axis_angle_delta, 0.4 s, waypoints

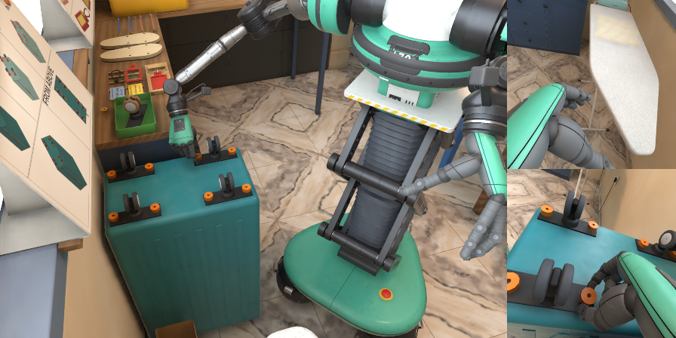R 289 -503 730, -15 19 -97, 79 61 0, 14, tips 16 27 124, 15 67 125, 6 44 66, -10 41 58, -22 41 53. L 483 211 1109, 59 -40 -70, -36 -91 21, 96, tips 15 12 123, 21 -106 124, 4 -106 125, -13 -107 122, -28 -104 102. Base. Camera 944 232 1568, -58 -45 -68, -60 80 -2

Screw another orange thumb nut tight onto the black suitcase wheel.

right position: -0.2 0.2 0.1; rotation: 0.00 0.01 1.00 53.8; gripper: 1.8; thumb: 0.0 -0.3 0.0; index: 0.0 0.2 0.0; middle: 0.0 0.0 0.5; ring: 0.0 0.0 0.4; little: 0.0 -0.1 0.4
left position: 0.0 0.0 0.0
base: 0.0 0.0 0.0
